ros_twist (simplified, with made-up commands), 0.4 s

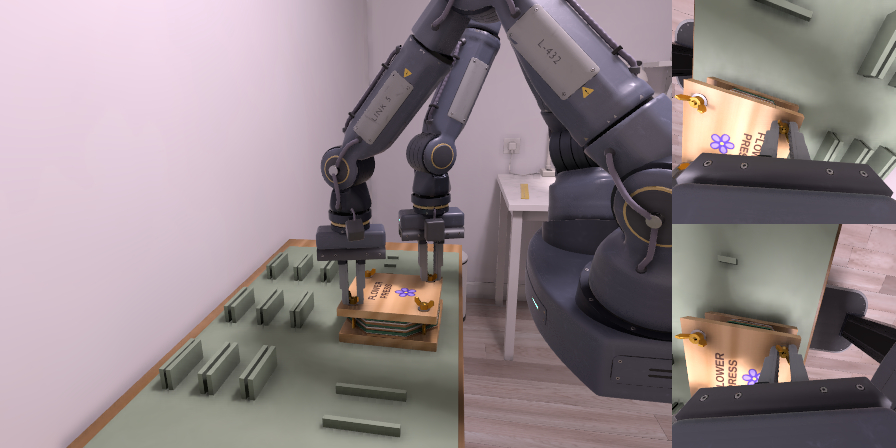R 345 -61 908, -1 0 -100, -97 -25 0, 13. L 467 57 908, 0 0 -100, 98 21 0, 13. Base. Camera 299 776 1252, 25 -93 -28, -97 -24 -5

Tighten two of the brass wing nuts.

right_twist: {linear: {x: 0.000, y: 0.000, z: 0.000}, angular: {x: 0.00, y: 0.00, z: 0.00}}
right_gripper: {position: 0.032}
left_twist: {linear: {x: 0.000, y: 0.000, z: 0.000}, angular: {x: 0.00, y: 0.00, z: 0.00}}
left_gripper: {position: 0.032}
cmd_vel: {linear: {x: 0.000, y: 0.000}, angular: {z: 0.000}}
